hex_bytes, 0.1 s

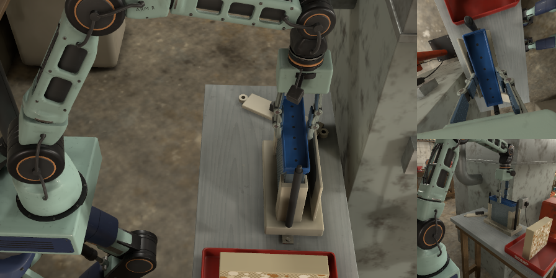R 172 827 773, 0 100 1, -100 0 5, 49. Base. Camera 1032, 0 74 67, 100 0 0

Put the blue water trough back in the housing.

800800800800800800802800800800
